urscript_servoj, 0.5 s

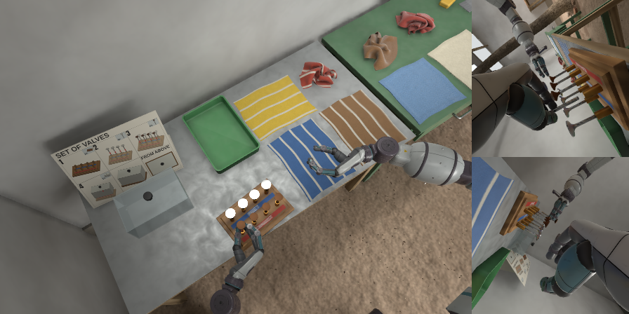R joints 91 69 -60 107 -13 31 2, 798 -222 174, 88 47 -1, -47 88 0, 41, tips 21 27 153, 30 88 155, 6 89 154. L joints 94 72 -70 121 3 10 -15, 741 165 145, 94 -35 -3, 35 94 -1, 3, tips 21 -45 153, 29 -68 154, 6 -69 154. Torso joints 290. Base. Camera 526 261 1268, 37 -20 -91, -58 -81 -6
servoj([1.5914, 1.2058, -1.0481, 1.8602, -0.2355, 0.5366, 0.0368]) # right
rq_move(167) # right
set_thumb([0.021, 0.027, 0.153]) # right
set_index([0.030, 0.088, 0.155]) # right
set_middle([0.006, 0.089, 0.154]) # right
servoj([1.6322, 1.2549, -1.2174, 2.1205, 0.0492, 0.1682, -0.2688]) # left
rq_move(249) # left
set_thumb([0.021, -0.045, 0.153]) # left
set_index([0.029, -0.068, 0.154]) # left
set_middle([0.006, -0.069, 0.154]) # left
set_torso([0.290])
set_base([0.000, 0.000, 0.0000])

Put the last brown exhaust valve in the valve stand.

rq_move(166) # right
servoj([1.6209, 1.2488, -1.2114, 2.1143, 0.0481, 0.1703, -0.2752]) # left
rq_move(255) # left
set_thumb([0.022, -0.058, 0.149]) # left
set_index([0.029, -0.059, 0.151]) # left
set_middle([0.006, -0.064, 0.152]) # left
set_base([0.000, 0.000, -0.0001])
